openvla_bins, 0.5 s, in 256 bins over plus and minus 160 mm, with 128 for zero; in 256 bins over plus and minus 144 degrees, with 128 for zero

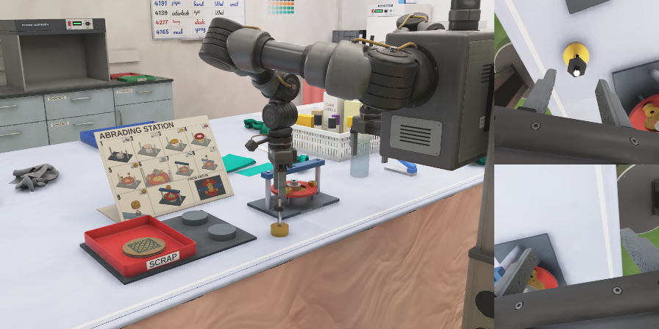R 383 -29 1620, 2 96 27, 62 21 -76, 110. L 90 67 1434, 1 96 28, -14 -27 95, 52. Base. Camera 596, -2 -96 -28

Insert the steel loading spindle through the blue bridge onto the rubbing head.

128 128 128 128 128 128 255 128 163 138 128 128 128 122 128 128 128
